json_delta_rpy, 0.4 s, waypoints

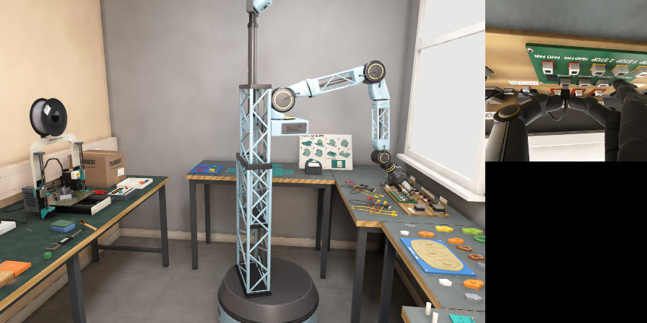R 780 -180 62, 67 -12 -73, 25 97 7, 9, tips 0 -18 159, 30 94 177, 0 14 161, -30 94 176. Base. Camera -506 -1774 635, 19 96 -21, 98 -19 0

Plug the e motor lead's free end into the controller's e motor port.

{"arm": {"position": {"x": 0.6, "y": 0.9, "z": -3.7}, "rotation": {"roll": -1.2, "pitch": 0.6, "yaw": -1.4}, "grip": 0.00, "thumb": {"thumb_x": 0.0, "thumb_y": 10.0, "thumb_z": -6.0}, "index": {"index_x": 0.0, "index_y": 0.3, "index_z": -0.1}, "middle": {"middle_x": 0.0, "middle_y": -16.0, "middle_z": -9.0}, "ring": {"ring_x": 0.0, "ring_y": 0.1, "ring_z": -0.1}}}
